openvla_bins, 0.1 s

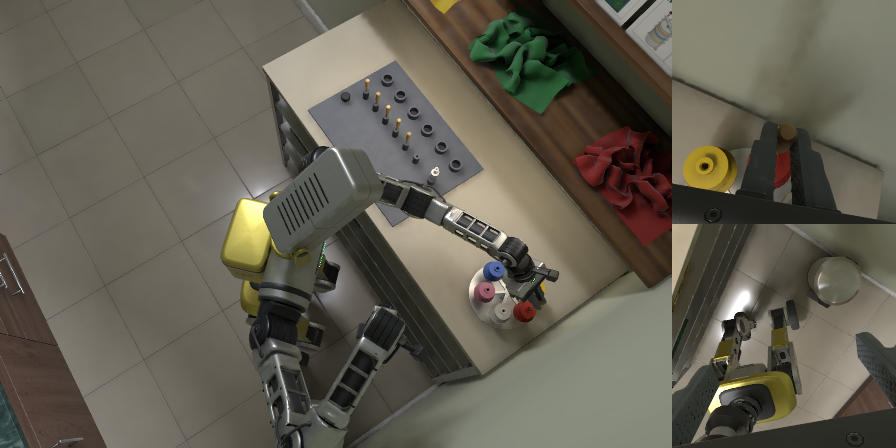R 86 258 1174, -1 32 95, -23 92 -32, 110. L 561 217 1481, 52 70 50, -70 68 -23, 12. Base. Camera 1666, 1 -32 -95

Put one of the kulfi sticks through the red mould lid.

128 128 128 128 128 128 255 128 130 135 128 128 128 1 128 128 128
